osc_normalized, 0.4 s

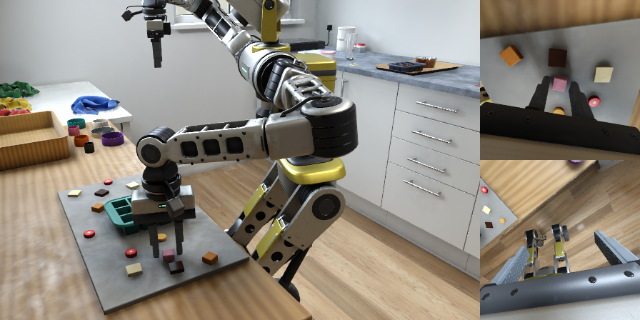R 353 -196 297, 0 0 -100, 0 -100 0, 110. L 337 432 31, 0 0 -100, 100 4 0, 33. Base. Camera 298 1092 480, -14 -91 -38, -99 16 -1

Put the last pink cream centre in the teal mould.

[0.000, 0.000, 0.000, 0.000, 0.000, 0.000, -1.00, -0.001, -0.002, -0.002, 0.000, 0.000, -0.014, 0.64, 0.000, 0.000, 0.000]
